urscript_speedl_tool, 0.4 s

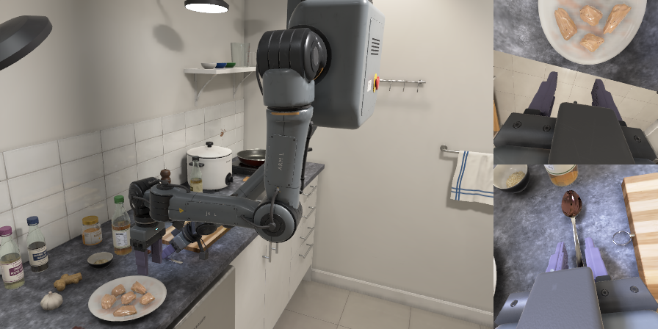R -273 675 1217, -69 67 26, 35 1 94, 30. L -256 553 929, 0 100 0, 35 0 94, 55. Base. Camera 708, 0 28 96, 100 -1 0

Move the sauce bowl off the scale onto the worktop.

speedl(in_tool([0.051, 0.070, -0.150, -0.01, -0.20, 0.01]), a=5) # right
rq_move(174) # right
speedl(in_tool([0.000, 0.000, 0.000, 0.00, 0.00, 0.00]), a=5) # left
rq_move(105) # left
set_base([0.000, 0.000, 0.000])
